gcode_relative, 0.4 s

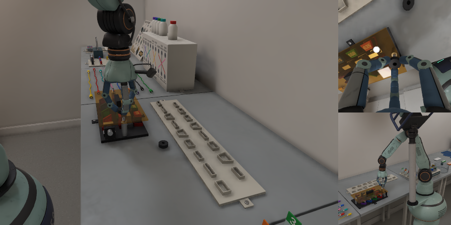R 275 229 106, 0 -1 -100, -83 -56 1, 24, tips 0 -19 146, 17 11 146, -17 10 146. Base. Camera 185 -399 393, 32 84 -43, 94 -35 3

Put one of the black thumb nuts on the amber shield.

G91 G1 X1.4 Y0.2 Z-9.8 A0.0 B0.0 C0.0 S8.8
